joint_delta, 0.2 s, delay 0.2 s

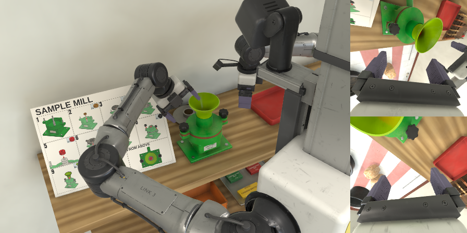R joints 90 61 -80 122 95 -99 30, 428 -276 231, 0 0 -100, 54 -84 0, 94. L joints 86 14 -77 83 106 -76 49, 526 -81 246, -18 -51 -84, -27 -79 55, 94. Torso joints 341. Base. Camera -194 603 1026, 57 -52 -64, -70 -72 -5

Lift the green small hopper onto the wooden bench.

R496479501481495504432500 L479482513471508529481500 B500500500
